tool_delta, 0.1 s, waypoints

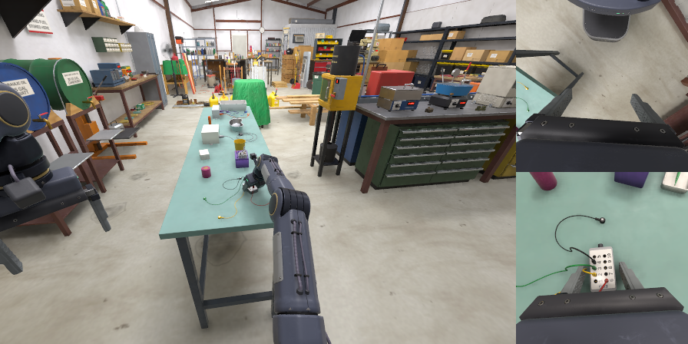R -35 577 841, -33 82 47, 82 0 57, 62. L -332 285 246, 0 100 0, -70 0 -72, 110. Camera 597, 0 51 86, 100 0 0

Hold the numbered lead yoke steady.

R500500499499499500500 L500500500500500500500
